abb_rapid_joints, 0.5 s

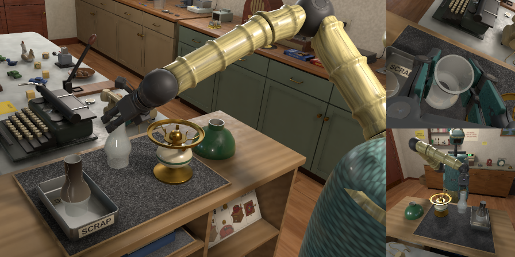R joints 128 13 66 107 73 64 96, 767 149 237, 73 6 -68, 8 -100 0, 41. Torso joints 497. Camera -54 694 742, 61 -64 -47, -69 -72 8
MoveAbsJ [128.3,12.9,65.6,106.8,72.7,64.4,96.3], vmax, fine, tool0;
g_MoveTo 41.4;
Set_torso [496.6];

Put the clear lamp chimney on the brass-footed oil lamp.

MoveAbsJ [134.0,22.4,69.4,109.5,79.8,63.8,83.2], vmax, fine, tool0;
g_MoveTo 30.2;
Set_torso [497.5];
